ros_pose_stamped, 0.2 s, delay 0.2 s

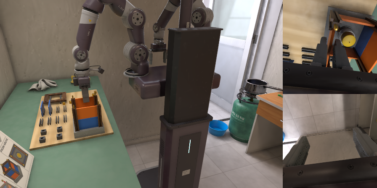R 344 -62 213, 0 0 -100, 0 100 0, 94. L 46 453 146, 0 0 -100, -100 0 0, 17. Base. Camera -858 496 563, 86 -31 -41, -34 -94 1
right_pose: {position: {x: 0.3438, y: -0.0620, z: 0.2132}, orientation: {x: 0.000, y: -1.000, z: 0.001, w: 0.001}}
right_gripper: {position: 0.0940}
left_pose: {position: {x: 0.0462, y: 0.4530, z: 0.1465}, orientation: {x: 0.706, y: -0.709, z: 0.001, w: 0.001}}
left_gripper: {position: 0.0167}
base: {forward: 0.0000, left: 0.0000, turn_left: 0.000}

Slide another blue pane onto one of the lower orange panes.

right_pose: {position: {x: 0.3438, y: -0.0620, z: 0.2133}, orientation: {x: 0.000, y: -1.000, z: 0.000, w: 0.000}}
left_pose: {position: {x: 0.0482, y: 0.4545, z: 0.1657}, orientation: {x: 0.695, y: -0.719, z: 0.000, w: 0.001}}
